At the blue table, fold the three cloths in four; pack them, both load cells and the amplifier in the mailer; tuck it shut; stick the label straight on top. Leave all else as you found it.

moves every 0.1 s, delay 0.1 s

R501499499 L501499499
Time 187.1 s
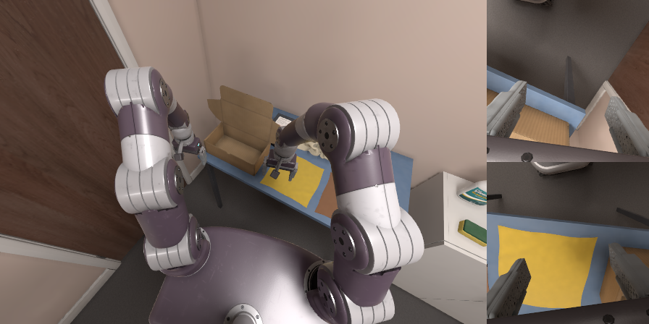C555 R533663347500600501403500524094e543553301 L445665366500600499403500524094e453553324

R511500495 L508499497
R528500489 L520498493
R541500485 L529497491
R545500483 L532497490
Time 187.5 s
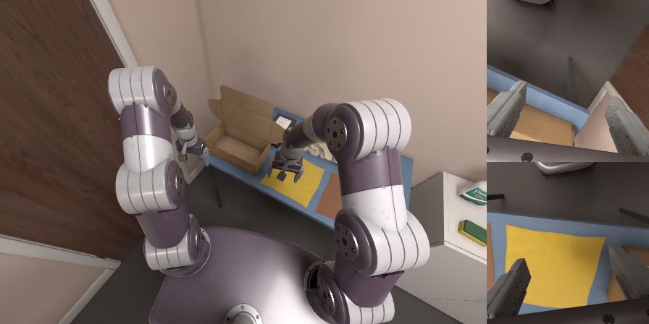C555 R541663344500600501403500524094e546552300 L451665364500600499403500524094e455552323

R544501484 L531498490
R543501484 L530499490
R543501484 L530498491501501500500
R544500484 L530498490
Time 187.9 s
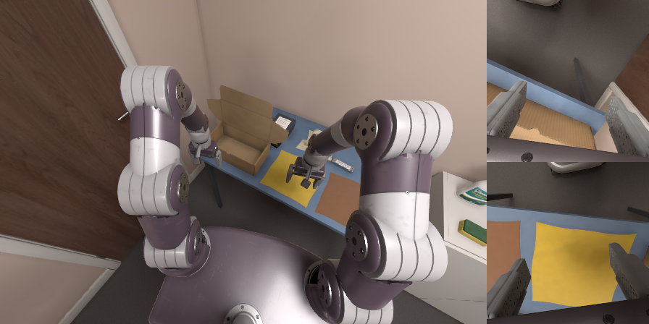C555 R558664338499600501403499524094e555550298 L463665361500600500403500524094e461551321

R544501484 L531498490
R544501484 L531498490
R533500488499501499500 L523498493
R516499493 L510499496
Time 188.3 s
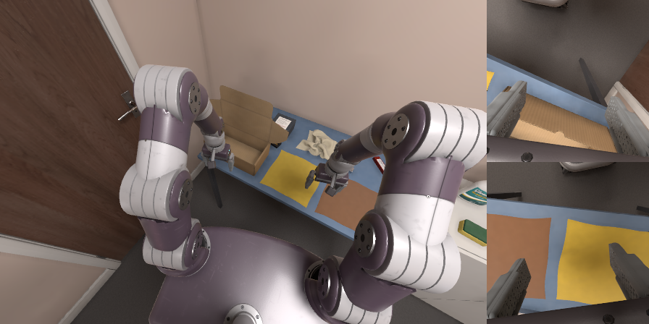C555 R576664332499600501403499524094e564549295 L475664357499600500403499524094e468549318

R503499498
hold
hold
hold
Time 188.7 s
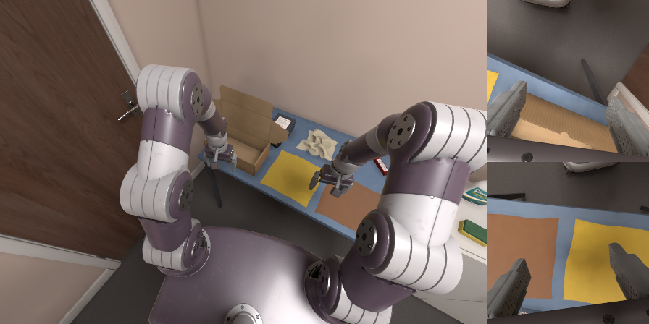C555 R578664331500600500403500525094e567549294 L477664357499600500403499524094e470549318

hold
R500499498 L500498499
hold
R500499499
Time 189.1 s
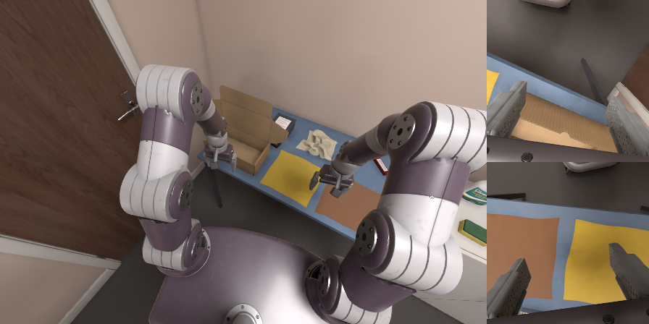C555 R578664331500600500403500525094e566549294 L476664357500600500403499524094e469549318

hold
hold
R500499499 B500499499
B503493495
B508482488
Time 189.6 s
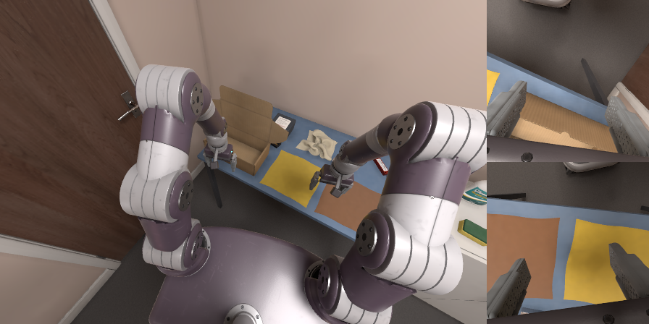C555 R578664331500600500403500525094e566549294 L477664357500600500403500524094e469549318

B513470480
B517459472
B520450465
B522443461
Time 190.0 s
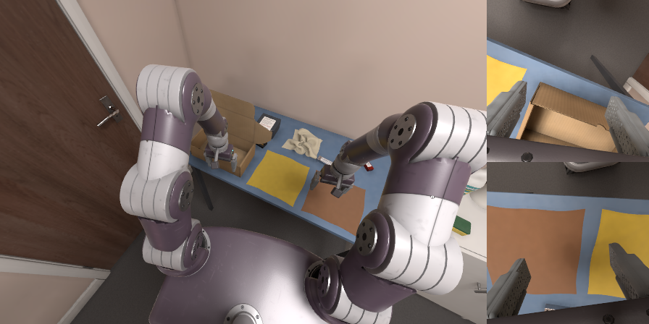C555 R579664331501600500403501525094e565549294 L477664357500600500403500524094e467549317

B523439459
B524438458
B523440459
L500499498 B521445462
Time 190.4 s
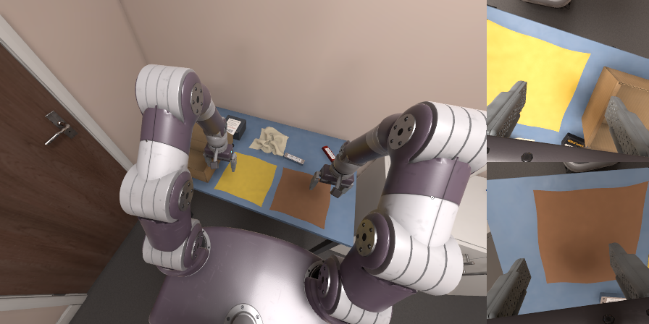C555 R578664331500600500403500525094e562549294 L476664357500600500403500524094e465549317

B519452467
B516462473
B511473481
B506486490
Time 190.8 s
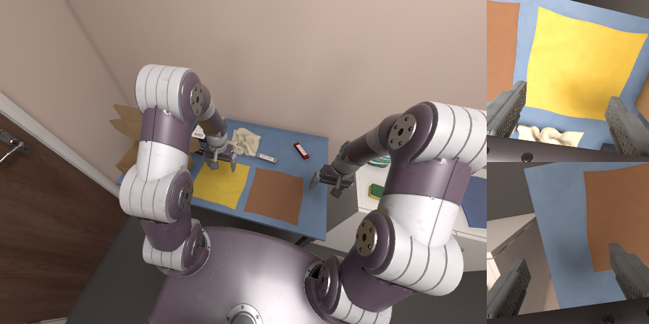C555 R577664331500600500403500525094e562549294 L475664356499600500403499524094e465549317

hold
hold
hold
hold
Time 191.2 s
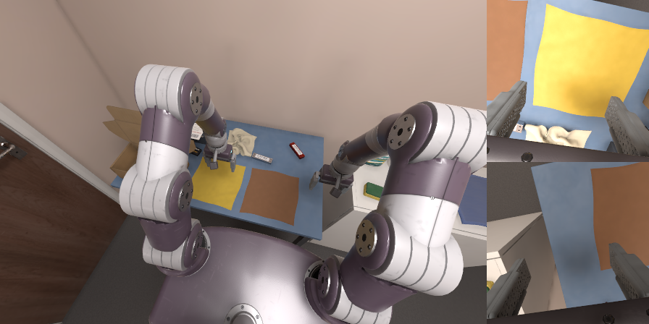C555 R578664331500600500403500525094e567549294 L476664357500600500403500524094e470549318

hold
hold
hold
hold
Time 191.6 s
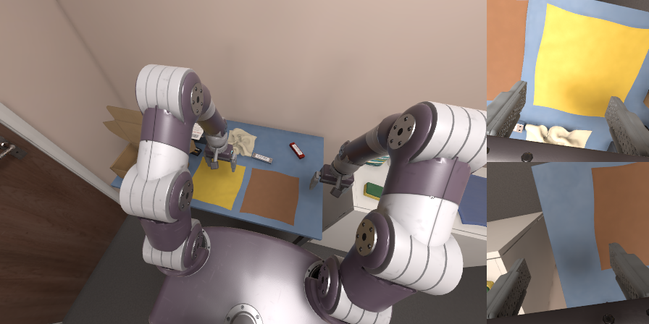C555 R578664331500600500403500525094e566549294 L476664357499600500403499524094e469549318

R495508510500500500491 L511508506500500500491
R491517522500500500482 L524517513500500500483
R489522529 L531521518
R489522529500500500491 L531521518500500499491
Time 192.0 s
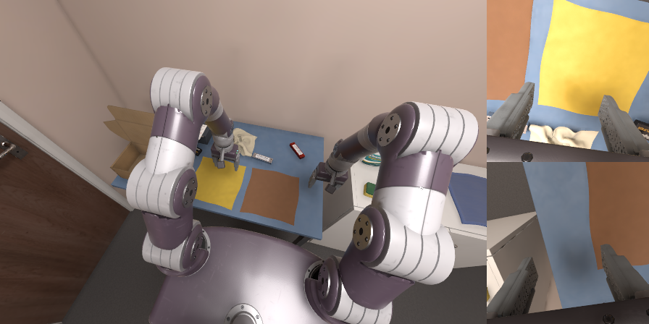C555 R576669338500600499403500525076e566553299 L483669361499600500403499524077e473553322

R489521528 L530520517
R488520527501500500491 L529520516501500499491
R488520527 L530520516
R489521527501500500492 L530521516501500499492
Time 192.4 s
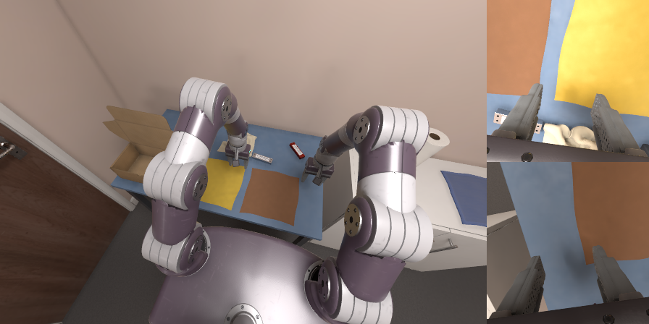C555 R572677348500600499403501525058e564562309 L493676367500600500403500524059e480562329

R489522528 L530521517
R489522528501500500493 L530521517500500499493
R489523526 L529522516
R490525523501500500497 L526525514501500500496
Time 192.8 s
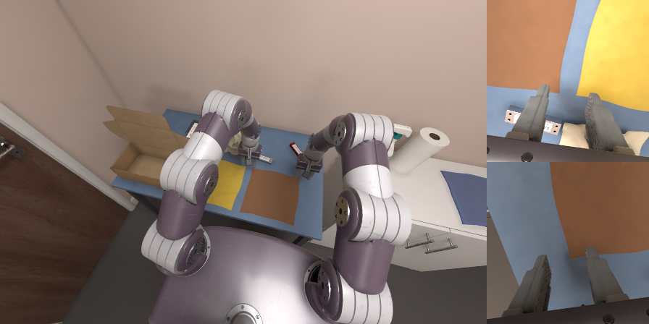C555 R567687361500600499403501525043e561574317 L507687375500600499403500524044e488573335

R490528520 L522529511
R492529516 L517531508
R495519509 L510520505
hold
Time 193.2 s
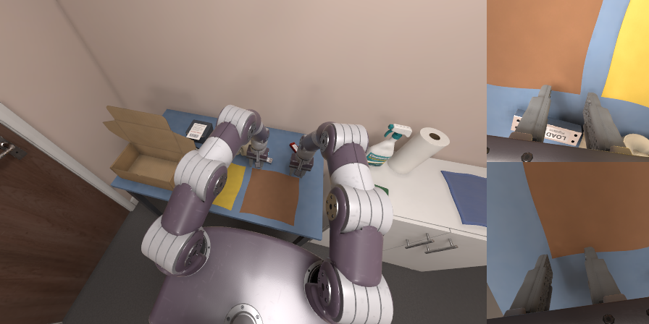C555 R563699368500600499403501525040e559587324 L515699379499600500403499524040e495587338

L500500499
hold
hold
R500500500
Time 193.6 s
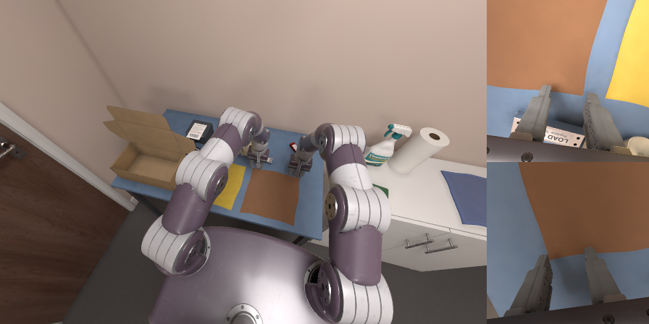C555 R563699369500600500403500525040e559588324 L516699380500600500403500524040e495589339

R500500501 L500499500
hold
hold
R499499499
hold
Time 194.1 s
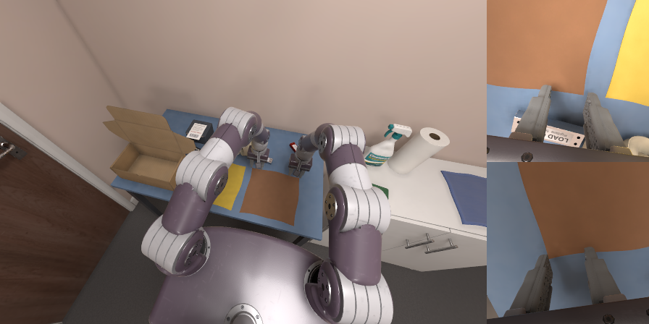C555 R563699369500600500403500525040e559589324 L516699380500600500403500524040e495589339

hold
R500507499 L500507499
R501516499 L500516499
R502520499 L500520499
R501518500 L501518499
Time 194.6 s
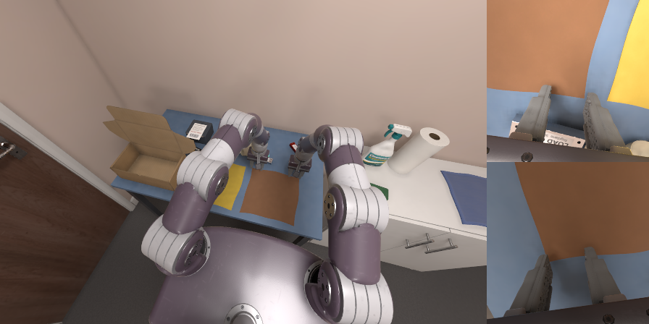C555 R563701369500600500403500525040e559592325 L516701380500600500403500524040e496592340

R500511499 L500511498
hold
hold
hold
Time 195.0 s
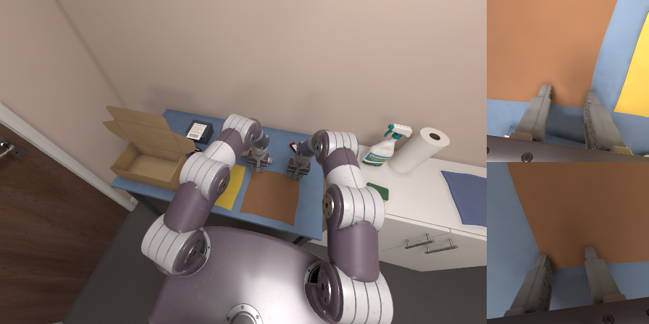C555 R563708369500600500403500525040e559596326 L516708380500600500403500524040e496596340

hold
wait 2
L500499499
R500498498
hold
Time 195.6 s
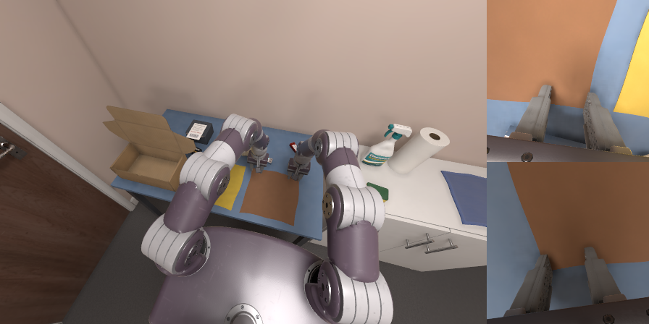C555 R563708369500600500403500525040e559596326 L516708380500600500403500524040e496596340

hold
hold
R499501500 L500501499
R499503499 L500503499
hold
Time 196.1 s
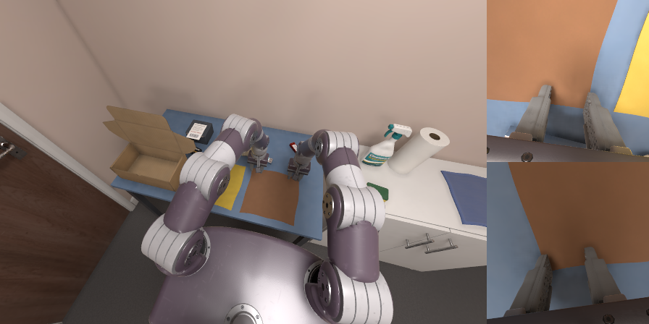C555 R563708369500600500403500525040e559596326 L516708380500600500403500524040e496596341

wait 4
L499499499
hold
hold
hold
R500502499 L500500499
R500503499 L500501499
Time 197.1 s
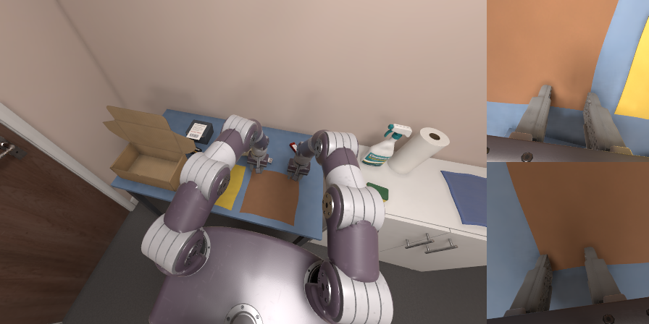C555 R563708369500600500403500525040e559596326 L516709380500600500403500524040e496597341

L500501499
hold
hold
R498502499500500500491 L501501499500500500490
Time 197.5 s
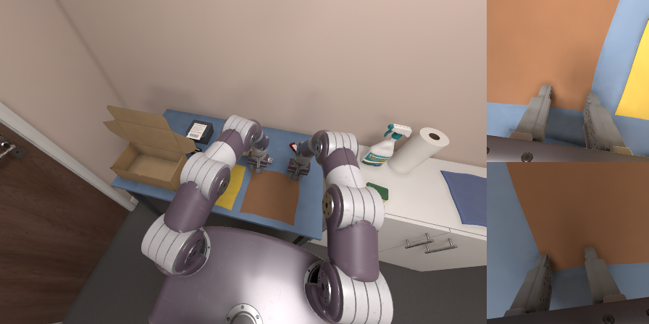C555 R564708370500600500403500525040e560597327 L516709380500600500403500524040e497597341

R497501499500500500490 L502501499500500500490
R497501499500500500495 L503501498500500500494
R496501500500500500490 L503500498500500500490
R496501500 L503500498
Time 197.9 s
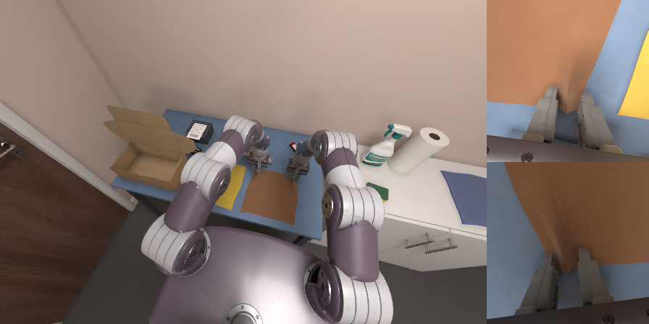C555 R562708370500600500403500525020e559596327 L517709380500600501403500524020e497597341

R496501500500500500494 L503501498500500500494
R496501499 L503501498
R496501499500500500495 L503500498500500500495
R496501499 L503500498
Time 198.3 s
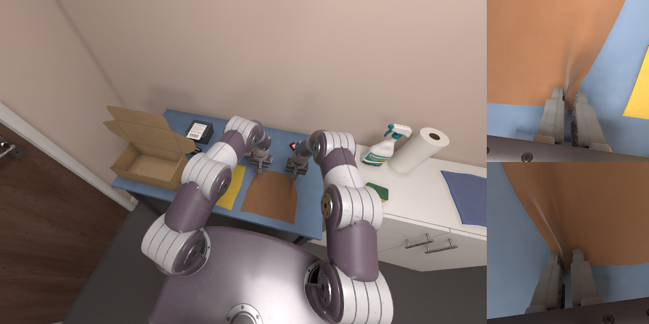C555 R561708370500600500403500525008e558596327 L519709379500600501403500524008e498597340

R496501500500500500495 L503501498500500500495
R496501500 L503501498
R496501500 L503501498
hold
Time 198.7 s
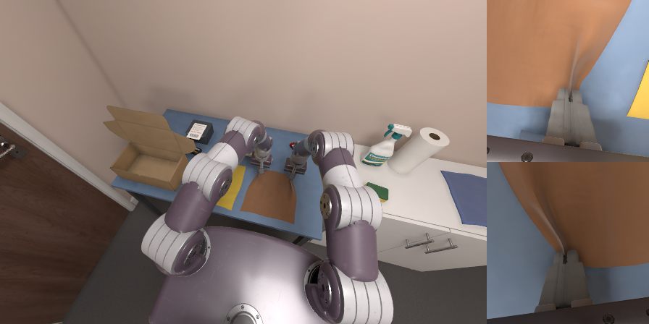C555 R560708371500600500403500525002e557597327 L520709379500600501403500524002e499598340

hold
L500501498500500500490
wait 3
R499493497502500499500 L498493497502500499500
R499486494504500499500 L497486495504500498500
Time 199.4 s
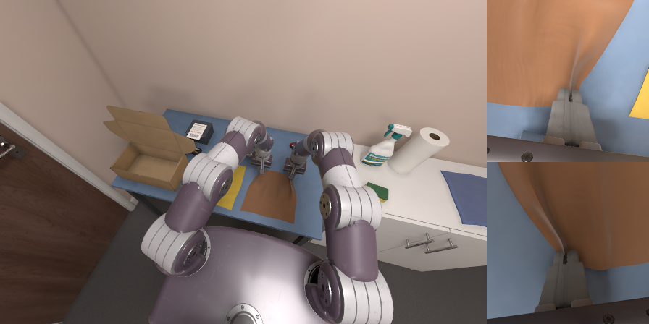C555 R559708371500600500403500525002e557597327 L521709379500600501403500524002e499598340

R499481492507500498500 L497481493506500498500
R498481489508500498500 L497481491507500498500
R497482490508500498500 L498482491509500498500
R498483490508500497500 L498483492509500498500
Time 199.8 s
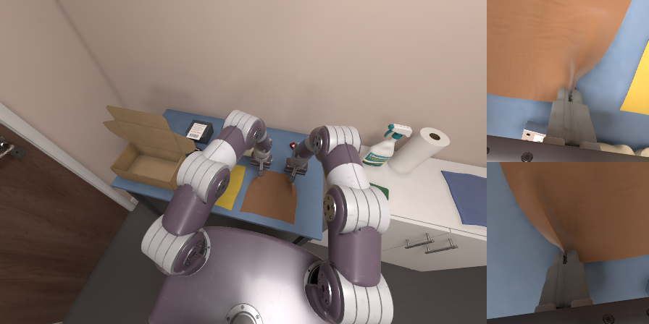C555 R559703368502600508403500524002e556587323 L520704377502600507403500524002e498588336

R498484490509500497500 L497484491509500498500
R497485488509500498500 L497485489509500498500
R496486487509500498500 L497486487509500498500
R495486486509500498500 L497486486509500498500
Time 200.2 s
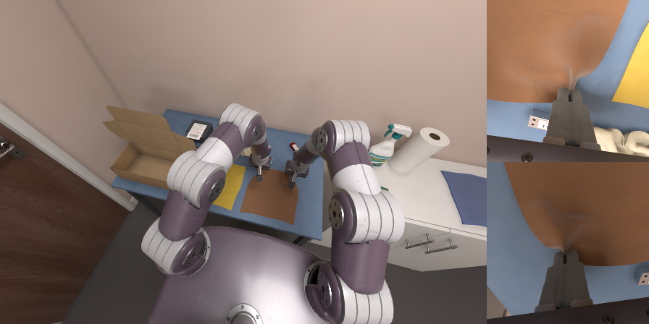C555 R558696364506597522403500524002e554578318 L518696373505597522403500524002e497580330

R496486485509500497500 L497486486509500497500
R497488485508500497500 L496488486509500498500
R498494489505500498500 L497493490
R499499495 L498498495502500500500
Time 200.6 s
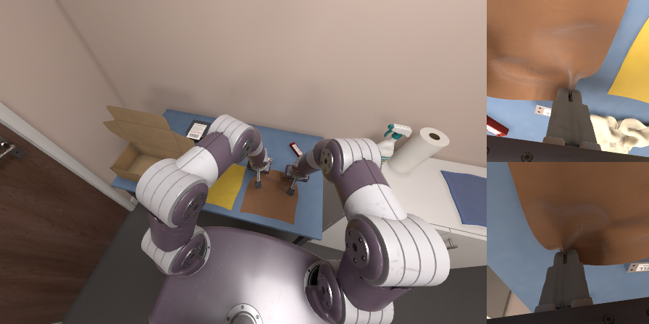C555 R556690359509593535403500524002e552577302 L518691368509593535403500525002e491578317

hold
hold
hold
hold
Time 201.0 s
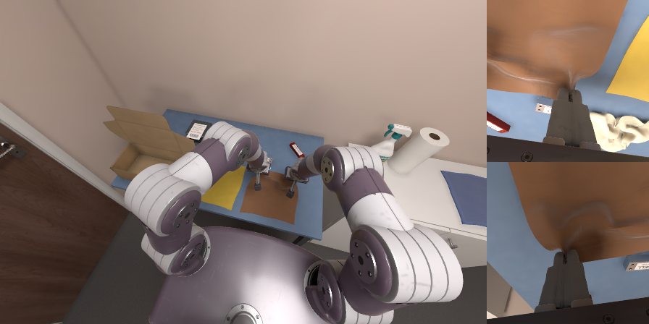C555 R556690358509593536403501524002e551578299 L517690367509593537403500525002e490579315

R499498497
R499499497 L499499498
hold
hold
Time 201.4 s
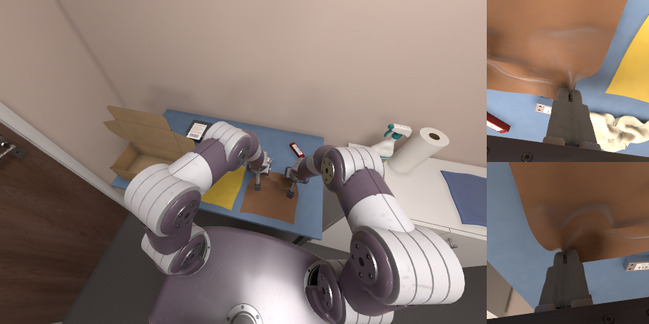C555 R556689358510593536403501524002e551578299 L517690367509593537403500525002e490579315

R500499499
hold
R500499499501500500500 B498500500
B489500500
B474500499
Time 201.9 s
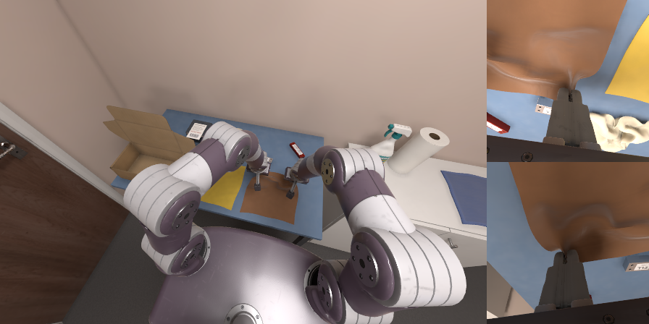C555 R556690357509593536403500524002e551578298 L517690367509593536403500525002e490579314

B460500499
B453500498
B454500498
B465500499
